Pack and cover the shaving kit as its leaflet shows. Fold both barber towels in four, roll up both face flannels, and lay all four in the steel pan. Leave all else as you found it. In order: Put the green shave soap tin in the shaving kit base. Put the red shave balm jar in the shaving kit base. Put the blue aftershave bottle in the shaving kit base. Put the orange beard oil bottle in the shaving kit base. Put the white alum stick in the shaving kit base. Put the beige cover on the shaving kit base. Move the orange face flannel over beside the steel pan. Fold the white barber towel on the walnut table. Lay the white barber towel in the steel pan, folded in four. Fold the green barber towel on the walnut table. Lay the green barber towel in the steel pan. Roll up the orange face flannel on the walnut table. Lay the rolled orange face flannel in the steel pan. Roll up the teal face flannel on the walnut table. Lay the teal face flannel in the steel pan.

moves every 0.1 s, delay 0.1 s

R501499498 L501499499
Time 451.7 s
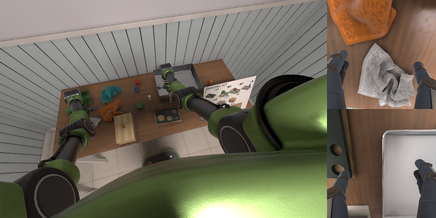C565 R509713386500600500470500595126t500425646i512574647m488574647e528626325 L363713332500600500530500405126t500575645i512426647m488426647e405627281

R501499499
R500498500501500500500 L500498499501499501500
R499497502504501501500 L498496500504497502500
R498495505507502501500 L496494501507494504500
R497492507511504502500 L493492503511491505500
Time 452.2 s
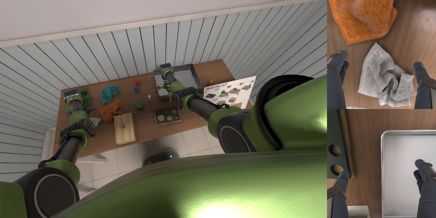C565 R508712387500600502470498595126t500425646i512574647m488574647e528626325 L363712332499600502532502405126t500575645i512426647m488426647e405628281

R496488508514505502500 L491489503513489507500
R496485508516505503500 L490485503515488508500
R496482507517505503500 L490482501516487508500
R497479506517506504500 L490480499516485508500
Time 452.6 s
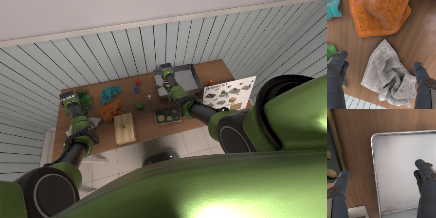C565 R507709390498599516475484596126t500425646i512574647m488574647e530633318 L359709334491598515542517411126t500575645i512426647m488426647e408634274

R497476504517506504500 L489479496515484507500
R498474501517507505500 L487481493512482507500
R498472499517507505500 L485483490509480506500
R497472497515508504500 L483485488507479506500
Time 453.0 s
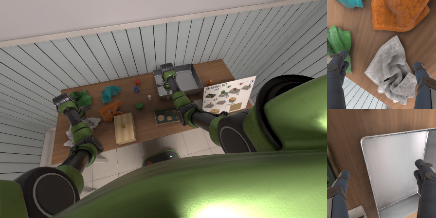C564 R506702392496594534483466592126t500425646i512574647m488574647e532640308 L355703333479594527555534423126t500575645i512426647m488426647e412640266

R496474497513510504500 L482486487505478505500
R493478497511512503500 L481487485505478505500
R491482498509515502500 L482487485505477505500
R490485499508516502500 L483488483504477504500
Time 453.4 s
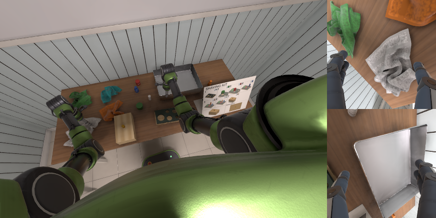C564 R504694392497588548494452588126t500425646i512574647m488574647e534644300 L349699330468591526569542440126t500575645i512426647m488426647e413642262

R489486499507517502500 L484487482504477504500
R489487498506517502500 L485487482504477503500
R489487496505518503500 L485487481504477503500
R489487495505518503500 L487487481504477503500
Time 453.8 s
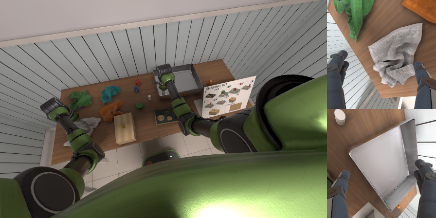C564 R500689392506584554513446583126t500425646i512574647m488574647e533645297 L343695324457588520580547464126t500575645i512426647m488426647e414644258

R488487494505518504500 L488487480504477503500
R488488493504517504500 L489487480505477502500
R488488492504517504500 L490486479505477502500
R488489491503518505500 L492487478505477501500
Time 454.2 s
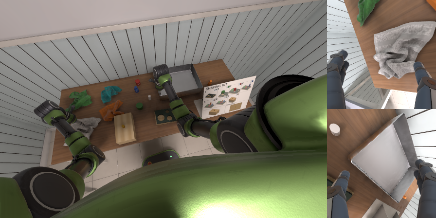C564 R497686390513582556529443577126t500425646i512574647m488574647e532646296 L339691318451586514585550484126t500575645i512426647m488426647e414645255

R487488489503518505500 L493487478505476501500
R487489488502518506500 L494487478505476500500
R487489487502517506500 L495487478505477500500
R487489487502517506500 L497487477505477500500
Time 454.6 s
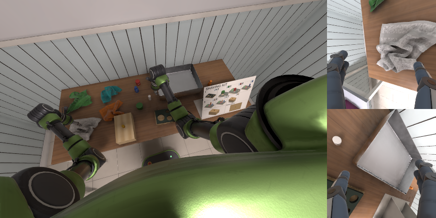C564 R492682387520581555548443566126t500425646i512574647m488574647e530646294 L336687311448586504585551512126t500575645i512426647m488426647e415646252

R487490485501517506500 L498487478505477499500
R487490484501517507500 L499487478505477499500
R486490483500517507500 L500487478505477499500
R486490483499517508500 L502488478505477498500
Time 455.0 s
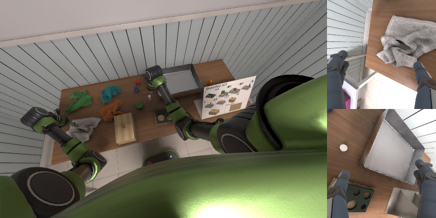C564 R488679383524582553561445557126t500425646i512574647m488574647e530646293 L335684305449586497581549533126t500575645i512426647m488426647e416647250

R485491482499517508500 L503488478505477498500
R485491481499517508500 L504488479506477497500
R485491480498517508500 L505488479506477497500
R484491479498516509500 L506487479506477497500
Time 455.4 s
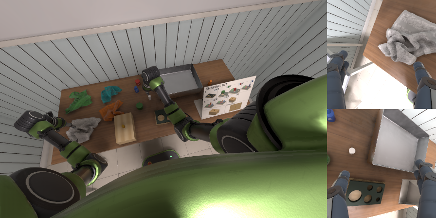C564 R483676378526584547575451544126t500425646i512574647m488574647e529647291 L336680298453588490571544555126t500575645i512426647m488426647e418648247

R484492478497516509500 L508488480506478497500
R484492477497516509500 L509488481506478496500
R484492477496516509500 L510487482507478496500
R483491476496516509500 L511487483507478495500
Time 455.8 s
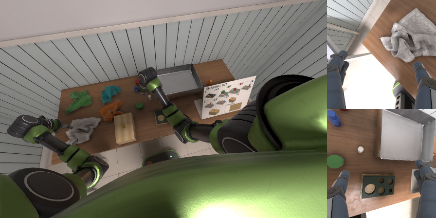C564 R477674370526588539587461530126t500425646i512574647m488574647e528647289 L338676291461591485555536575126t500575645i512426647m488426647e420649243

R482492476495515509500 L511488483507478495500
R482492475495515509500 L512488483507478494500
R482492475494515510500 L513487484507478494500
R482491474494515510500 L514487485507478494500
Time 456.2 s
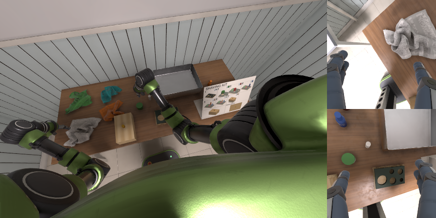C564 R472672363524592531594470518126t500425646i512574647m488574647e527647288 L341673287469594484539528588126t500575645i512426647m488426647e421650242

R482491473493515510500 L515487487508479494500
R481491472493514510500 L516486488508479493500
R481491472493514510500 L517486488508479493500
R480490472492513510500 L517486489508479493500
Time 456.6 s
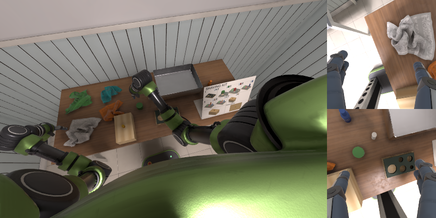C564 R465669355518596521598481504126t500425646i512574647m488574647e526648286 L346669283479597486519518596126t500575645i512426647m488426647e423651239

R480489471492513510500 L518485490509479492500
R481489471491513510500 L518485491509480492500
R481489471491513510500 L518484492509480492500
R482489473491512509500 L517485493508482492500
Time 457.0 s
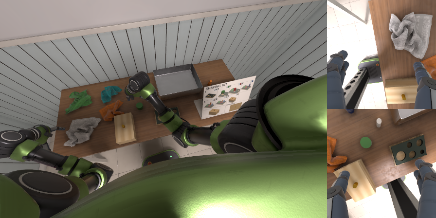C564 R458666346510599511599491491126t500425646i512574647m488574647e526648284 L351665280490599491498508600126t500575645i512426647m488426647e425651237

R484490475492510508500 L516486494508484493500
R487492480493508507500 L513489495506487494500
R492495486 L510493496504491496500
R496497491497503503500 L506495498
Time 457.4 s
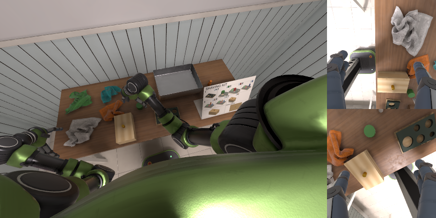C564 R453663339502600502598499480126t500425646i512574647m488574647e526648283 L356661278498600498481501598126t500575645i512426647m488426647e427652236

L504497499501497499500
R500499498
R501499499 L502499499
hold
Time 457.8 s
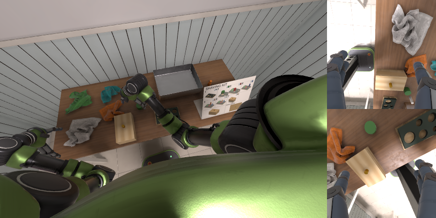C564 R452663337500600500598500479126t500425646i512574647m488574647e526648283 L357660278500600500478500597126t500575645i512426647m488426647e428652235

hold
hold
hold
R503499499 L502499499
L503498499
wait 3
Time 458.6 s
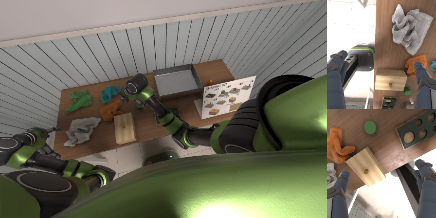C564 R452663337500600500598500479126t500425646i512574647m488574647e526648283 L357660278500600500478500598126t500575645i512426647m488426647e428652235

L501499499
R502501499 L501501499
R502506499e500507500 L501506499e499507500
R502514499e500515500 L501514499e499515500
R501522499e500523500 L502522499e500523500
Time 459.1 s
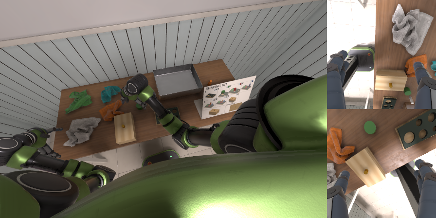C564 R452663337500600500598500479126t500425646i512574647m488574647e526648283 L357661278500600500478500598126t500575645i512426647m488426647e428652235

R501529499e501527499 L501529499e502527499
R501533499e502529498 L501533499e503528499
R501532499e501529499 L501532499e502529499
R501530499e500529500 L502529499e501529500
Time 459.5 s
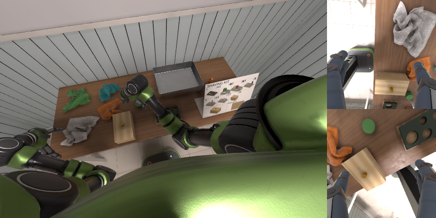C564 R452664337500600500598500479126t500425646i512574647m488574647e526648282 L357662278500600500478500598126t500575645i512426647m488426647e429651235

R501528500e500529500 L502527499e500529500
R501528500e500529500 L502527499e499529500
R502528500e500529500 L501528499e500529500
R502528499e500529500 L501528500e499529500
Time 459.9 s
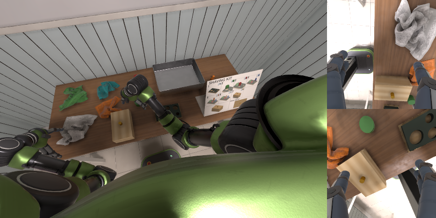C564 R452665337500600500598500479126t500425646i512574647m488574647e526649282 L357662278500600500478500598126t500575645i512426647m488426647e429652235

R502527499e500529500 L501528500e499529500
R501527499e499529500 L501527500e499529500
R501528499e499529500 L501527499e499529500
R501525500e499528501 L502525499e498529501
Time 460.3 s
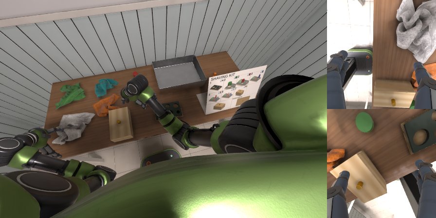C564 R452664337500600500598500479126t500425646i512574647m488574647e526648282 L357662278500600500478500598126t500575645i512426647m488426647e429651235

R501520500e498526502 L502520499e496527501
R501512500
hold
hold
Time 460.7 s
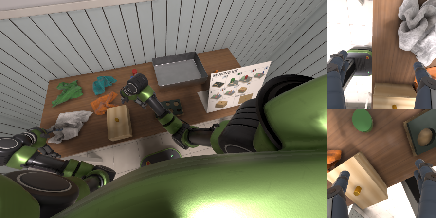C564 R452663337500600500598500479126t500425646i512574647m488574647e526648283 L357660278500600500478500598126t500575645i512426647m488426647e428652235

hold
L501500499
hold
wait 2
B507500500
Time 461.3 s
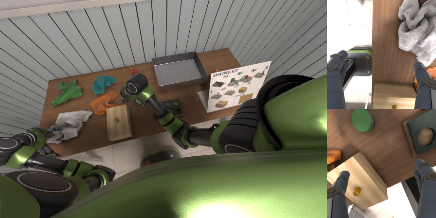C564 R452663337500600500598500479126t500425646i512574647m488574647e526648283 L357660278500600500478500598126t500575645i512426647m488426647e428652235

B518500500
B532500500
R500502504 B542500500
B547500500
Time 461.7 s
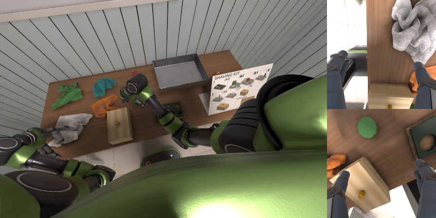C564 R452662338500600500598500479126t500425646i512574647m488574647e525649285 L356660279500600500478500598126t500575645i512426647m488426647e427652237

B547500500
B543500501
B534500501
B521500500
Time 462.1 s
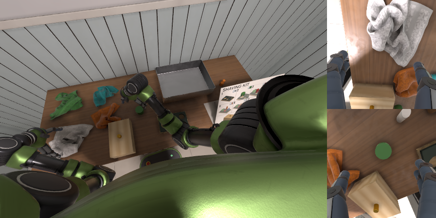C565 R453663336500600499598500479126t500425646i512574647m488574647e527648280 L357661277500600499478501598126t500575645i512426647m488426647e429652233

hold
hold
hold
hold
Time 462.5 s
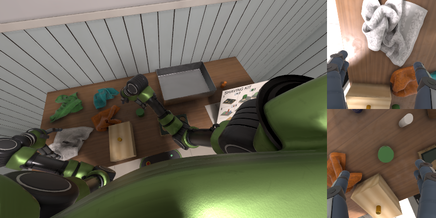C564 R453663336500600500598500479126t500425646i512574647m488574647e526649282 L357660277500600500478500598126t500575645i512426647m488426647e428652235

hold
hold
hold
hold
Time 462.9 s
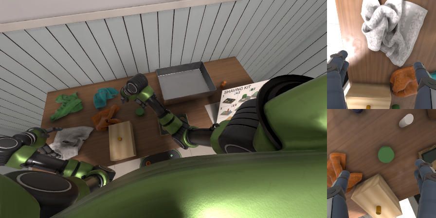C564 R452663337500600500598500479126t500425646i512574647m488574647e526648282 L357661278500600499478501598126t500575645i512426647m488426647e428652235

hold
R502500499
R502502500t500504500i500496500m500496500 L501499500
R502505501t500508503i500494502m500494502
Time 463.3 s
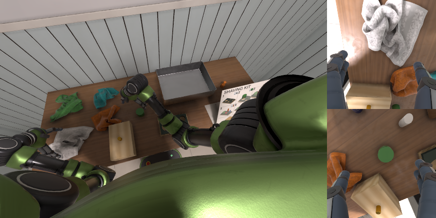C564 R452663337500600500598500479126t500426646i512573647m488573647e526649283 L357660278500600500478500598126t500575645i512426647m488426647e428652235

R503508500t500503500i500498500m500498500
R505511499t500503499i500496499m500496499
R506514498t500505498i500493499m500493499
R507516498t500506500i500498500m500498500
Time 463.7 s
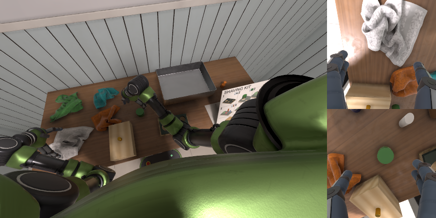C564 R453666337500600500598500479117t500432646i512566647m488566647e528649281 L357660278500600500478500598126t500575645i512426647m488426647e428652235

R507517499t500510502i500493502m500493502
R506517499t500502500i500497500m500497500
R506517499t500507499i500490499m500490499
R506517499t500508499i500492499m500492499
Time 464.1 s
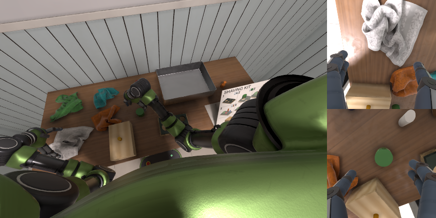C564 R455672337500600500598500479104t500439646i512560648m488560648e530650279 L357660278500600500478500598126t500575645i512426647m488426647e428652235

R507518499t500510499i500491499m500491499
R506518499t500505500i500499500m500499500
R505517499t500511500i500491500m500491500
R503517499t500503500i500497500m500497500
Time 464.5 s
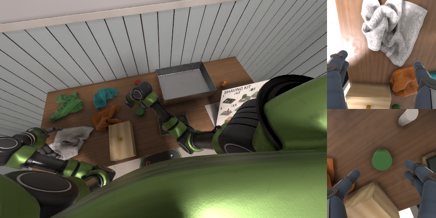C564 R456677337500600500598500479087t500449646i512553647m488553647e533651277 L357660278500600500478500598126t500575645i512426647m488426647e428652235

R502518499t500503500i500496500m500496500
R502518499t500506500i500496500m500496500
R502517500t500518498i500487499m500487499
R502517500t500504500i500496500m500496500
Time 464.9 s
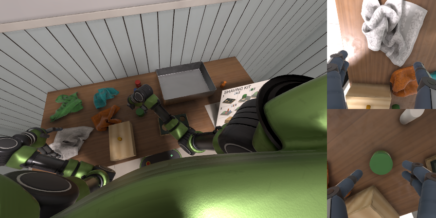C564 R457683337500600500598500479076t500455646i512548647m488548647e534651276 L357660278500600500478500598126t500575645i512426647m488426647e428652235

R501517499t500494500i500502500m500502500
R501515499i500506500m500506500
R501513499
R501509499
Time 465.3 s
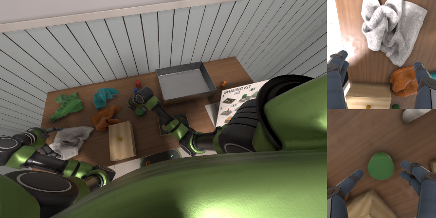C564 R457688337500600500598500479075t500454646i512546647m488546647e535652275 L357660278500600500478500598126t500575645i512426647m488426647e428652235

R501506499
hold
hold
R501500500
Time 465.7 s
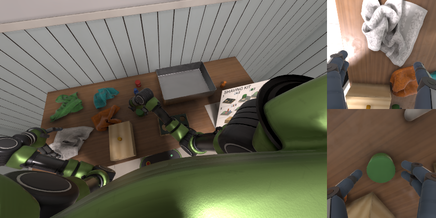C564 R457690337500600500598500479078t500452646i512547646m488547646e535652275 L357660278500600500478500598126t500575645i512426647m488426647e428652235

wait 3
R501501500i500499500m500499500
R501503500t500506500i500495500m500495500
R501505500501501500500t500503500i500496500m500496500
R501506500t500510499i500492500m500492500
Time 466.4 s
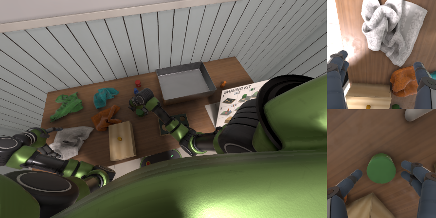C564 R457690337500600500598500479076t500453646i512546646m488546646e535652275 L357660278500600500478500598126t500575645i512426647m488426647e428652235

Rt500522496i500483498m500483498
Rt500499500i500500501m500500501
Ri500504501m500504501
R501500500t500487502i500508501m500508501
